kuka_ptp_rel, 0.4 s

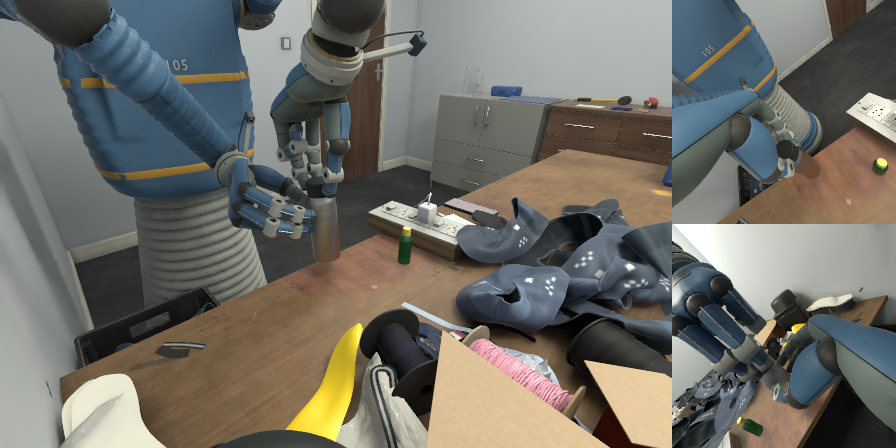R joints 85 -3 40 111 12 107 43, 617 48 136, 78 54 -32, 57 -82 -1, 40, tips 28 38 197, 41 105 199, 11 102 198, -19 69 90. L joints 111 -8 28 59 -13 -89 -157, 633 66 208, 2 -1 -100, 99 -11 2, 40, tips 27 -39 198, 41 -105 200, 11 -105 200, -19 -70 90. Torso joints 328. Camera 1138 -319 429, -68 58 -45, 65 76 -1

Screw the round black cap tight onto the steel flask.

R: GRIP(4.6)
R: SET_thumb({thumb_x -0.8, thumb_y -2.8, thumb_z 1.1})
R: SET_index({index_x -0.5, index_y -3.8, index_z -0.9})
R: SET_middle({middle_x 0.3, middle_y -1.7, middle_z 1.4})
R: SET_ring({ring_x 0.0, ring_y 0.0, ring_z 1.1})
L: PTP_REL {A1 -1.01, A2 1.08, A3 4.25, A4 0.21, A5 -6.18, A6 -1.40, A7 -1.60}
L: GRIP(24.3)
L: SET_middle({middle_x -0.6, middle_y 1.5, middle_z 0.5})
